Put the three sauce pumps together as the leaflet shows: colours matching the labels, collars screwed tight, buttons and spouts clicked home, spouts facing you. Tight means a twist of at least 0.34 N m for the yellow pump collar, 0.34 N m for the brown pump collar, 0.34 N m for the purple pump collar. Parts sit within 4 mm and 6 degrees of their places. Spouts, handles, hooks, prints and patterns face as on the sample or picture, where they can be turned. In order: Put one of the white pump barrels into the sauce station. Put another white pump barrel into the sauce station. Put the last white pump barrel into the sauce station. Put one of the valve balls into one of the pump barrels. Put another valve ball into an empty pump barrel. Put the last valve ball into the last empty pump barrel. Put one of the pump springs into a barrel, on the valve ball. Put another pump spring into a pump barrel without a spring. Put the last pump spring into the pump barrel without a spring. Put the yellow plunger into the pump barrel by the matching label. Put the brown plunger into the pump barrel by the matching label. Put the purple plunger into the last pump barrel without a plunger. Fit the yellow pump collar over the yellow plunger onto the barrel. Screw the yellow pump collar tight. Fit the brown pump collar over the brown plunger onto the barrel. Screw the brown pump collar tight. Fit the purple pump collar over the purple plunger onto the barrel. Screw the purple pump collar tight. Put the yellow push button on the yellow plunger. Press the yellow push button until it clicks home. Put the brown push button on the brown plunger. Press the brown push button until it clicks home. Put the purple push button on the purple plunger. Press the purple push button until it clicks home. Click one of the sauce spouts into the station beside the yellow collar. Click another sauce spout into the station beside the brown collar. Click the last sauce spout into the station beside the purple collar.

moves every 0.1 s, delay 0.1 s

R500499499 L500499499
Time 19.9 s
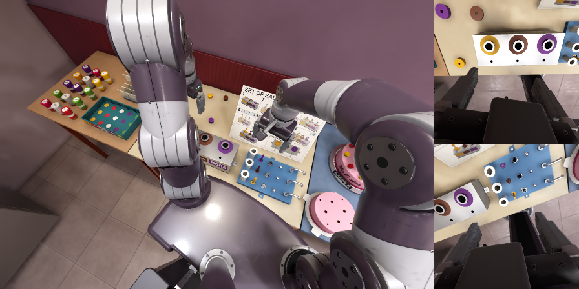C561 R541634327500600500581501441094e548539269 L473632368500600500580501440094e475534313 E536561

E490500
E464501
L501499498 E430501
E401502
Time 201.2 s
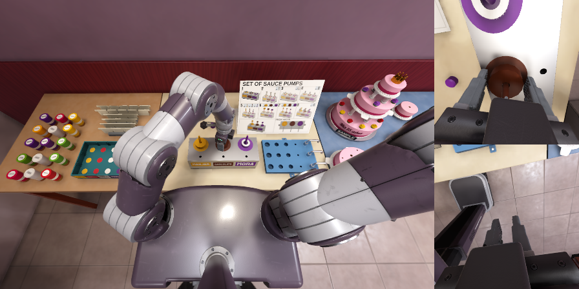C561 R600643285501600500600499499021e555535269 L506689354500600500485500401064e485574322 E500562

L499499499500444500500
L499499500500444500500
L499499500500444500500
L499499499500444500500
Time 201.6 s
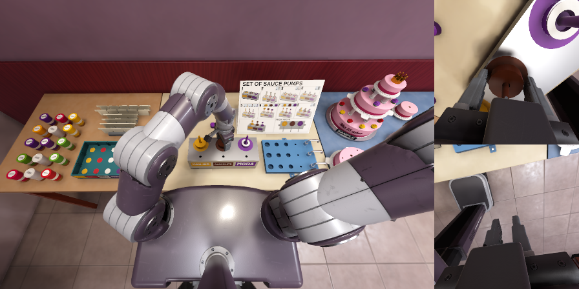C561 R600643285501600500600499499021e555535269 L506689354500600500562500421064e484574322 E500562

L499499499500444500500
L499499499500445500500
L499499499500444500500
L499499499500444500500
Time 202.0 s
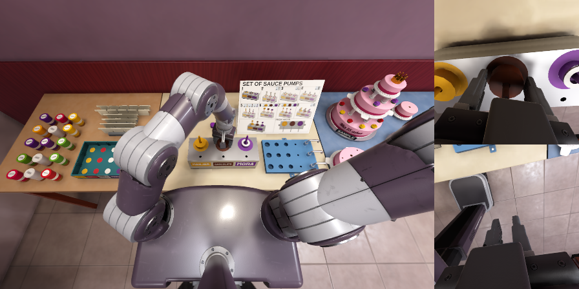C561 R600643285501600500600499499021e555535269 L506689354500600500600500491064e484574322 E500562

L499499499500444500500
L499500499500444500500
L499500500500444500500
L499499500500444500500
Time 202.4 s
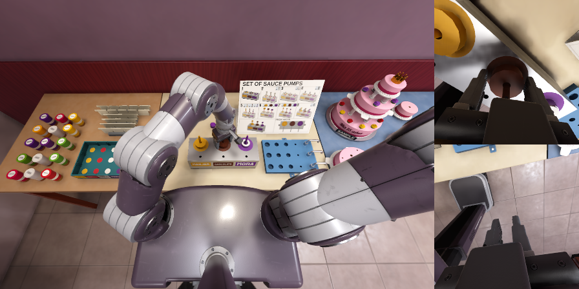C561 R600643285501600500600499499021e555535269 L506689354500600500575500567064e484574322 E500562

L499499499501444500500
L499499499501445500500
L499499499500444500500
L499499499500444500500
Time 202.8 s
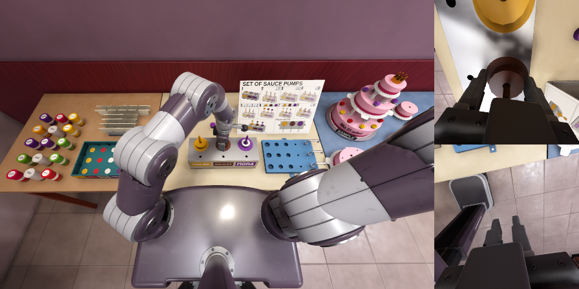C561 R600643285501600500600499499021e555535269 L506689354500600500503500600064e484574322 E500562

L499499499500449500500
L499499499500460500500
L499499500500474500500
L499500500500488500500
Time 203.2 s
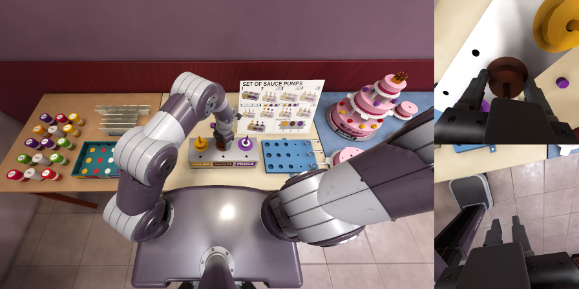C561 R600643285501600500600499499021e555535269 L506689354500600500440500580064e484574322 E500562

hold
L499499499
L499499499500500500486
hold
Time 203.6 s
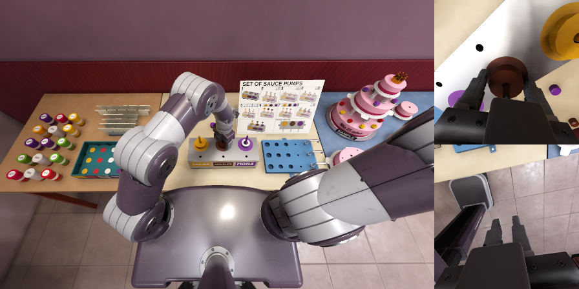C561 R600643285501600500600499499021e555535269 L506689354500600500436500577064e484574322 E500562

hold
hold
L499499499500502500500
L499499499500513500496
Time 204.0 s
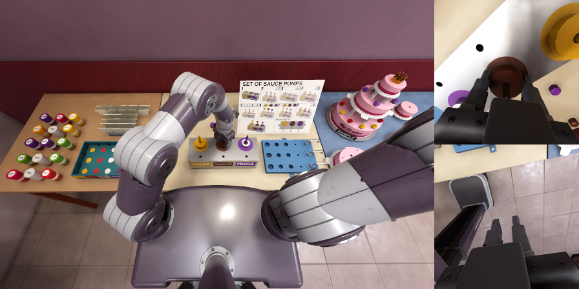C561 R600643285501600500600499499021e555535269 L506689354500600500436500577053e484574322 E500562

L499499499500526500500
L499499499501540500500
L499499499501550499500
L499499499500554499500
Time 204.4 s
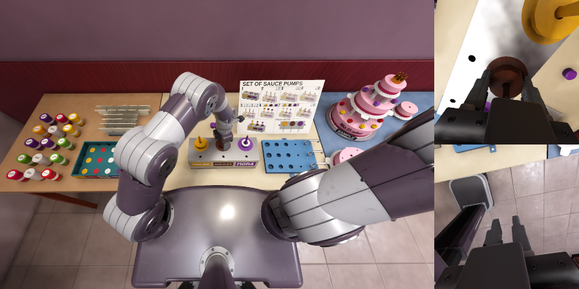C561 R600643285501600500600499499021e555535269 L506689354500600500484500599053e484574322 E500562

L499499499500556500500
L499499499501556500500
L499499499500556499500
L499499499500556499500
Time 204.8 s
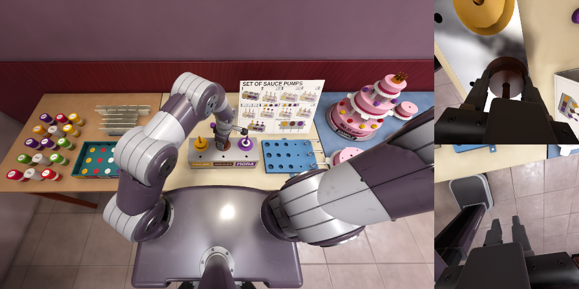C561 R600643285501600500600499499021e555535269 L506689354500600500561500579053e484574322 E500562

L499499499500556499500
L499499499501556499500
L499499499501556499500
L499499499500556499500
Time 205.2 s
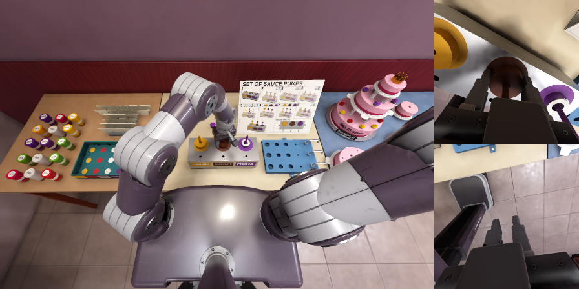C561 R600643285501600500600499499021e555535269 L506689354500600500600501510053e484574322 E500562

L499499499500556499500
L499499499500556499500
L499499499500556499500
L499499499500556499500
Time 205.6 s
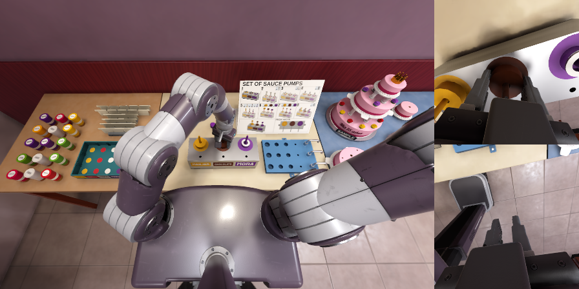C561 R600643285501600500600499499021e555535269 L506689354499600500575501434053e485574322 E500562

L499499499500556499500
L499499499499556499500
L499499499499556499500
L499499499499555499500
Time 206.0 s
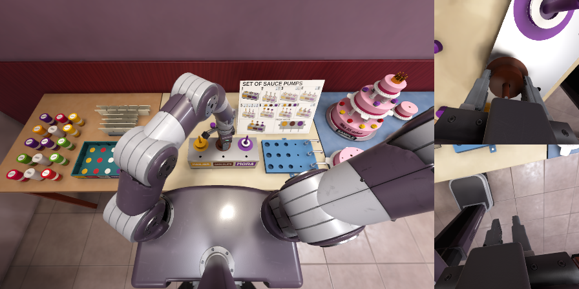C561 R600643285501600500600499499021e555535269 L506689354500600501504501400053e484574322 E500562

L499499499499556499500
L499499499499556500500
L499499499499556500500
L499499499500556500500
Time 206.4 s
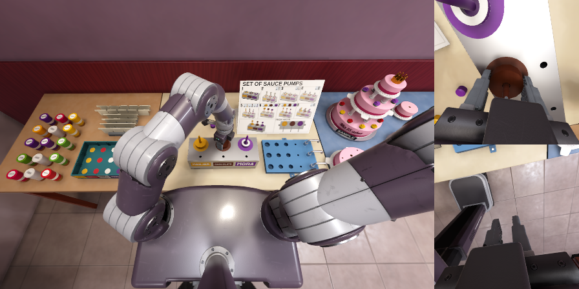C561 R601643285501600500600499499021e555535269 L506689354500600501430501429053e484574322 E500562

L499499499500556500500
L499499499500556500500
L499499499500554500500
L499499499500546500500
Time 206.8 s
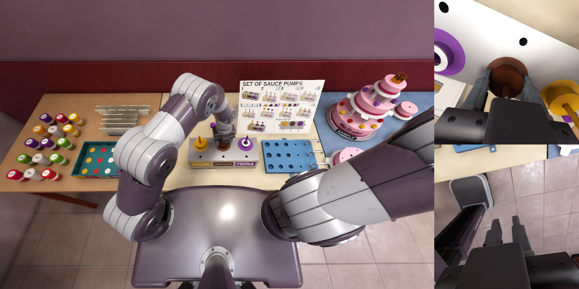C561 R601643285501600500600499499021e555535269 L506690354500600500400500501053e484575322 E500562

L499499499500535500500
L499499499500520500500
hold
hold
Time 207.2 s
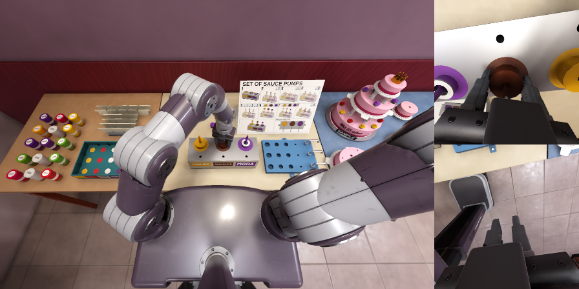C561 R601643285501600500600499499021e555535269 L506690354500600500406500534053e484575322 E500562

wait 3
L498499498
hold
hold
L498499498500500500511
hold
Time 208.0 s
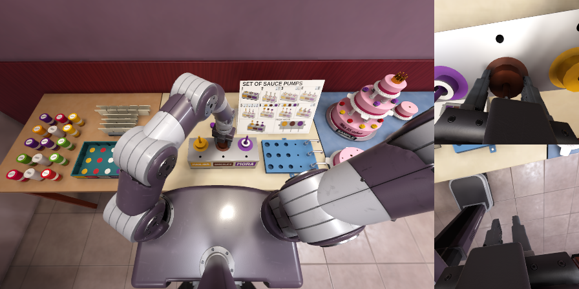C561 R600643284501600500600499499021e555535269 L506690354500600500406500533055e484575322 E500562

L499498499
hold
L500499500500493500500
L499500500500481500500
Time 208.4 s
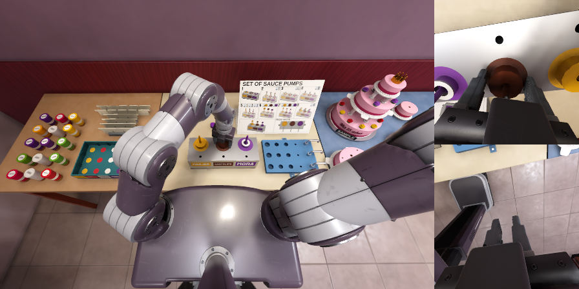C561 R601643285501600500600499499021e555535269 L506689354500600500405500533064e484574322 E500562

L499500499500467500500
L499499499500455500500
L499499499500447500500
L499499499500444501500
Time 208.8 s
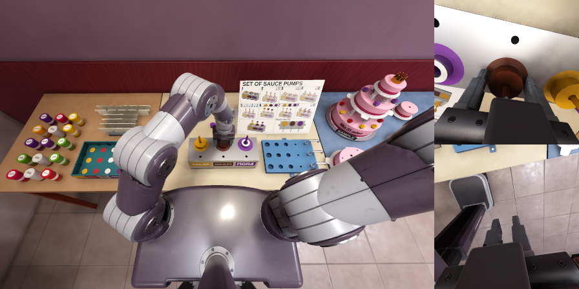C561 R600643285501600500600499499021e555535269 L506689354500600500402500480064e484574322 E500562

L499499499500444501500
L499499499500444500500
L499499499500444500500
L499499500500444500500
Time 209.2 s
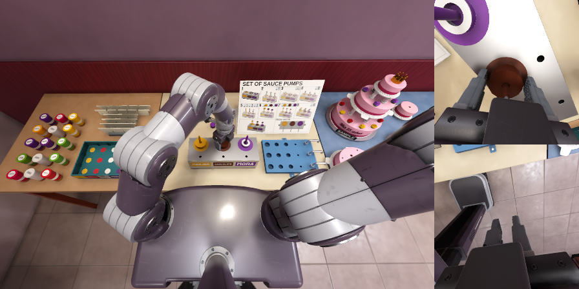C561 R600643285501600500600499499021e555535269 L506689354500600500448500415064e484574322 E500562

L499499500500444500500
L499500499500444500500
L499500499500444500500
L499499499500444500500
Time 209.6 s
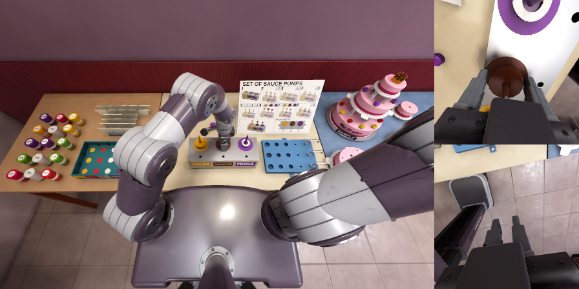C561 R600643285501600500600499499021e555535269 L506689354500600500526500403064e484575322 E500562

L499499499500444500500
L499499499500444500500
L499499499500444500500
L499499499500444500500
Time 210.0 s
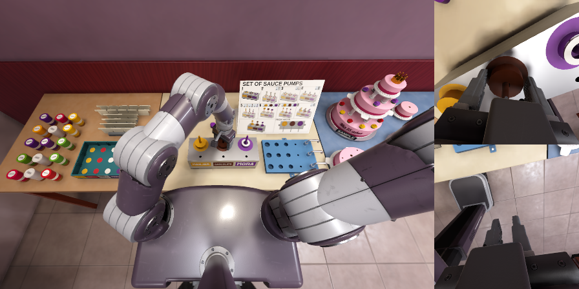C561 R600643285501600500600499499021e555535269 L506689354500600500588500453064e484574322 E500562

L499499499500445500500
L499500499500444500500
L499500500500444500500
L499499500500444500500
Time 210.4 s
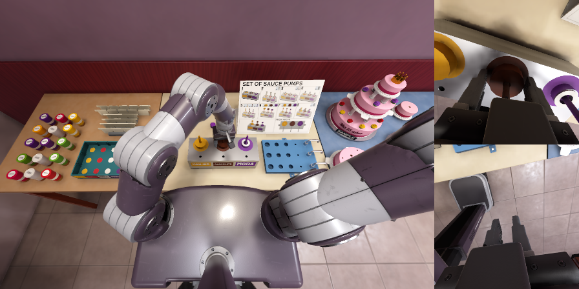C561 R600643285501600500600499499021e555535269 L506689354500600500595500532064e485575322 E500562

L499499499500444500500
L498499499500444500500
L498499499500445500500
L499499499500444500500
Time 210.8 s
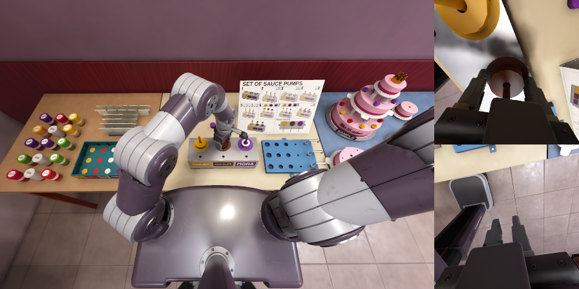C561 R600643285501600500600499499021e555535269 L506689354500600500542500591064e484575322 E500562

L499499499500444500500
L499500499500444500500
L499500499501450500500
L499499499501459500500
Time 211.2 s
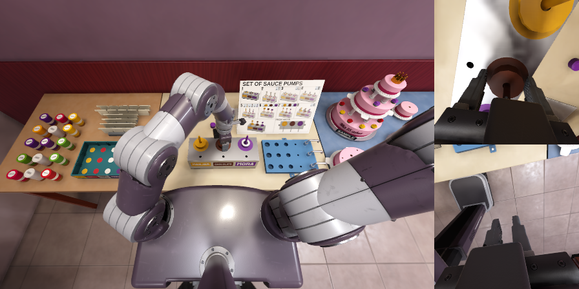C561 R600643285501600500600499499021e555535269 L506689354500600500463500593064e484575322 E500562

L499499499500473500500
L499499500500488500500
hold
hold
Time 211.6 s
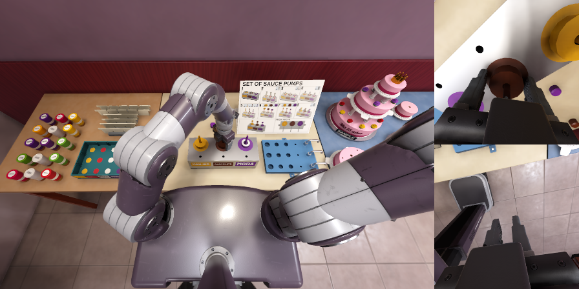C561 R600643285501600500600499499021e555535269 L506689354500600500435500576064e484574322 E500562

L499499499500500500480
hold
hold
hold
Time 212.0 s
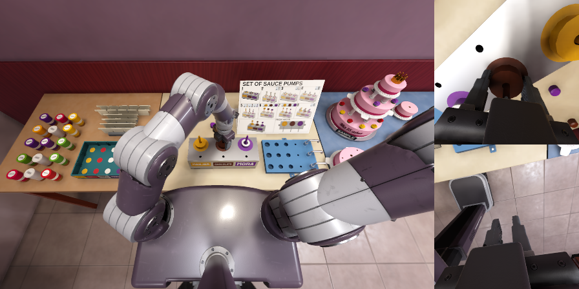C561 R600643285501600500600499499021e555535269 L506689354500600500435500576053e484574322 E500562

L499499499500502500500
L499499499500512500500
L499499499500525500500
L499499499500538500500
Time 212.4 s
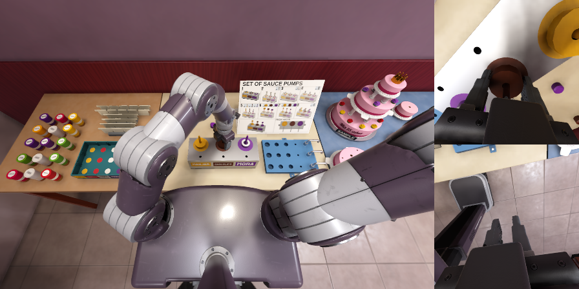C561 R601643285501600500600499499021e555535269 L506689354500600500450500586053e484574322 E500562

L499499499500547500500
L499499499500552499500
L499500499500555499500
L499500498500556500500
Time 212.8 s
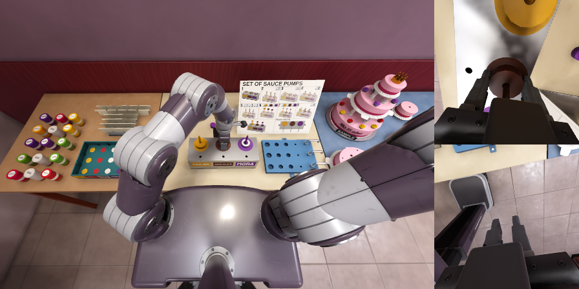C561 R600643285501600500600499499021e555535269 L506689354500600500516500599054e484574322 E500562

L499500498500557500500
L499500498500558500500
L499500498500556500500
L499500498500558500500
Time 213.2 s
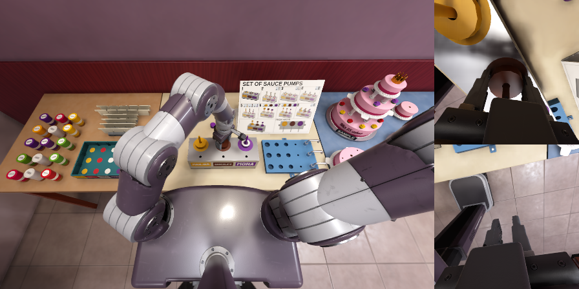C561 R600643284501600500600499499021e555535269 L506690354500600500581500559054e484575322 E500562

L499500498500558500500
L499500498500557500500
L498500498500557500500
L498500499500557500500
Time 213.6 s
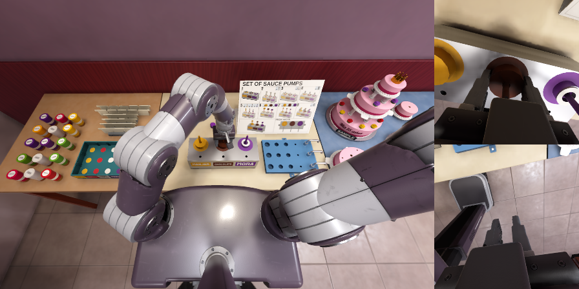C561 R600643285501600500600499499021e555535269 L506690354500600500599500484054e484575322 E500562

L499499500500556500500
L499499500500557500500
L499499499500556499500
L499500499500557499500
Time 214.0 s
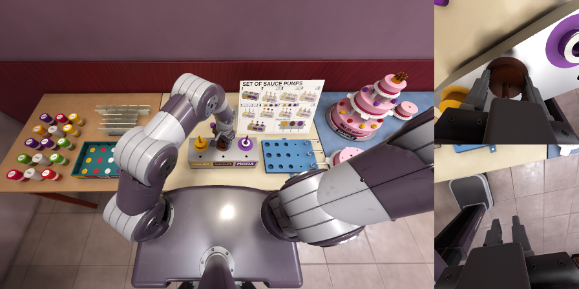C561 R600643285501600500600499499021e555535269 L505690354500600500560500420054e484575322 E500562

L500500500500556500500
L500500499500556500500
L500500499500557500500
L499500498500558500500
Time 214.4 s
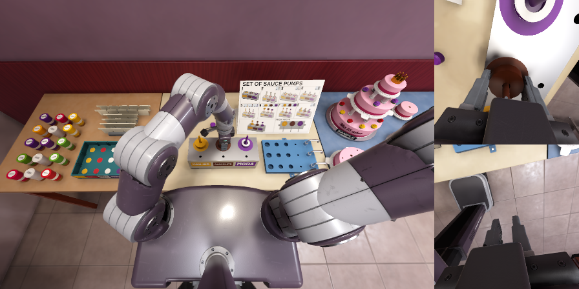C561 R600643285501600500600499499021e555535269 L506690354500600500486500401054e484575322 E500562

L498500498500556499500
L498500498499557499500
L499500498500554500500
L499499498500548500500
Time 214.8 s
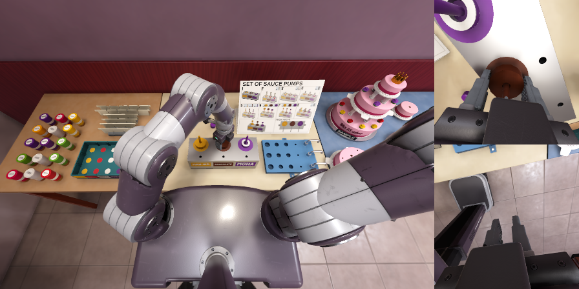C562 R601643284501600500600499499021e555535269 L506690354500600500422500437055e484575322 E500562

L499499498500537500500
L498499498500522500500
hold
L498499499500504500500
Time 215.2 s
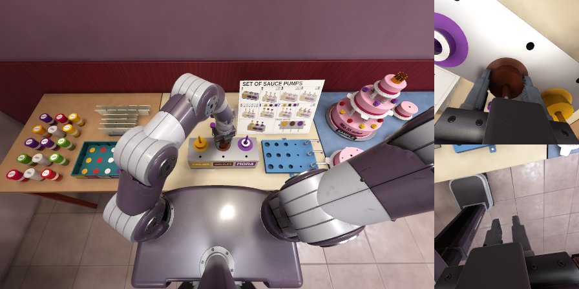C561 R600643285501600500600499499021e555535269 L506690354500600500406500465053e484575322 E500562

hold
L498499498500504500500
L498499498500509500500
L498499498500513500500
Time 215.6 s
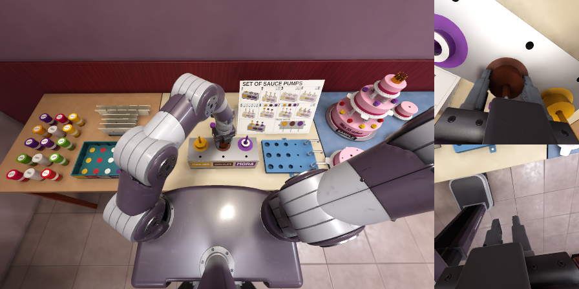C561 R600643284501600500600499499021e555535269 L506690354500600500405500468053e484575322 E500562

L498499498500511500500
hold
hold
L498500498500504500512
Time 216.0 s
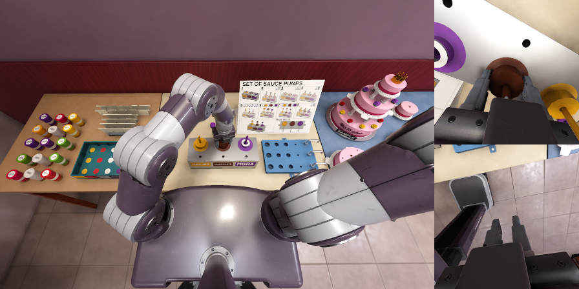C561 R600643284501600500600499499021e555535269 L506690354500600500403500475053e484575322 E500562

hold
hold
hold
L500498500500500500500
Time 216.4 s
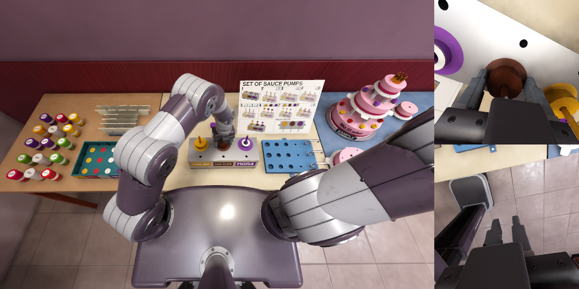C561 R600643285501600500600499499021e555535269 L506690354500600500403500478065e484575322 E500562

L500492500500494500500
L500486500500489500500
L499482499500485500500
L499481499500484500500
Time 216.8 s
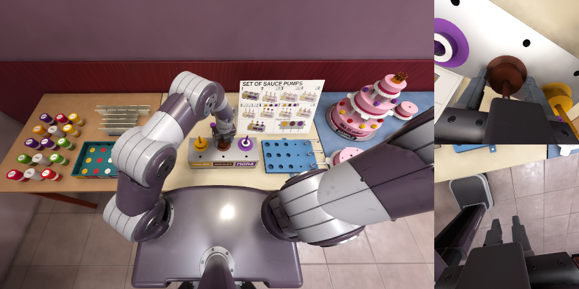C561 R600643285501600500600499499021e555535269 L506686354500600500407500464065e484572321 E500562

L499480499500483500500
L499481499500483500500
L499481500500483500500
L499480499500483500500
